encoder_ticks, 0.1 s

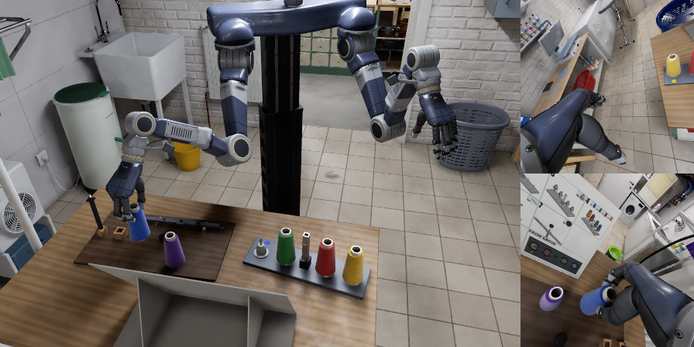R joints 22 49 45 86 -15 -89 -33, 439 -586 1064, 0 0 -100, 80 -60 0, 36, tips 14 20 124, 24 71 126, 6 72 125, -10 40 59, -21 39 54. L joints 13 46 -7 107 10 -115 1, 514 232 1164, 0 0 -100, -100 0 0, 96, tips 15 12 123, 21 -106 124, 4 -106 125, -13 -107 122, -28 -104 102. Torso joints 701. Base. Camera 1337 -452 1756, -80 19 -57, 26 96 -4
2299,2602,2560,3030,1879,1040,1669,36,14,20,124,24,71,126,6,72,125,-10,40,59,-21,39,54,2192,2568,1968,3268,2158,736,2060,96,15,12,123,21,-106,124,4,-106,125,-13,-107,122,-28,-104,102,701,0,0,2048

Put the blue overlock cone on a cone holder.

2255,2623,2537,3096,1854,961,1683,21,16,35,122,23,61,124,6,66,123,-10,41,57,-21,39,53,2192,2569,1968,3268,2158,735,2060,96,15,12,123,21,-106,124,4,-106,125,-13,-107,122,-28,-104,102,700,0,0,2048
